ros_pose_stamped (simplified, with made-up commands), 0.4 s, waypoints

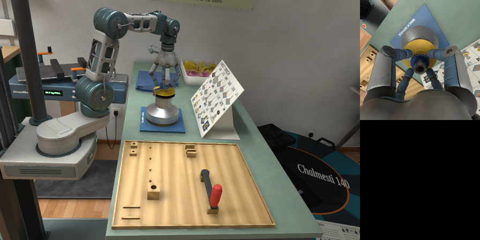R 456 355 1051, 0 0 -100, 100 9 0, 56, tips 0 -37 157, 37 0 158, 0 37 158, -37 0 157. Base. Camera 374 -851 1550, 13 86 -50, 99 -9 10
pose: {position: {x: 0.4562, y: 0.3546, z: 1.0511}, orientation: {x: 0.676, y: 0.737, z: 0.001, w: 0.001}}
gripper: {position: 0.0555}
thumb: {thumb_x: 0.0000, thumb_y: -0.0374, thumb_z: 0.1574}
index: {index_x: 0.0373, index_y: 0.0000, index_z: 0.1576}
middle: {middle_x: 0.0000, middle_y: 0.0371, middle_z: 0.1576}
ring: {ring_x: -0.0369, ring_y: 0.0000, ring_z: 0.1573}
base: {forward: 0.0000, left: 0.0000, turn_left: 0.000}

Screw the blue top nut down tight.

pose: {position: {x: 0.4569, y: 0.3541, z: 1.0506}, orientation: {x: 0.290, y: 0.957, z: 0.001, w: 0.000}}
gripper: {position: 0.0557}
thumb: {thumb_x: 0.0000, thumb_y: -0.0367, thumb_z: 0.1574}
index: {index_x: 0.0374, index_y: 0.0000, index_z: 0.1576}
middle: {middle_x: 0.0000, middle_y: 0.0377, middle_z: 0.1575}
ring: {ring_x: -0.0370, ring_y: 0.0000, ring_z: 0.1572}
base: {forward: 0.0002, left: 0.0000, turn_left: 0.000}
